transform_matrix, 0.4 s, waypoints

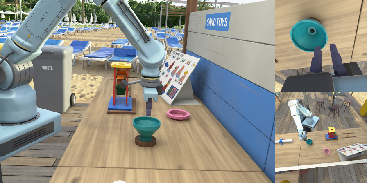R 241 -453 145, 0 0 -100, -88 -47 -1, 18. Base. Camera -527 -778 439, 87 42 -27, 44 -89 4
matrix: 0.472 -0.882 0.005 0.241 -0.882 -0.472 0.003 -0.453 0.000 -0.006 -1.000 0.145; gripper: 0.018
base: 0.000 0.000 0.000

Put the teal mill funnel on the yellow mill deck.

matrix: 0.471 -0.882 -0.005 0.230 -0.882 -0.471 0.002 -0.458 -0.004 0.004 -1.000 0.098
